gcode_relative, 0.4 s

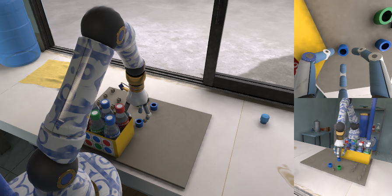R 475 138 65, 0 0 -100, 88 -48 0, 52, tips 0 -34 146, 30 17 146, -29 17 146. Base. Camera -18 -388 748, 56 54 -63, 67 -74 -3

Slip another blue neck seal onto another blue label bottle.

G91 G1 X0.2 Y-0.4 Z-8.9 A0.0 B0.0 C0.0 S49.6
M100 (thumb) 0.0 1.7 0.1
M100 (index) -1.8 -0.8 0.1
M100 (middle) 1.9 -1.5 0.1
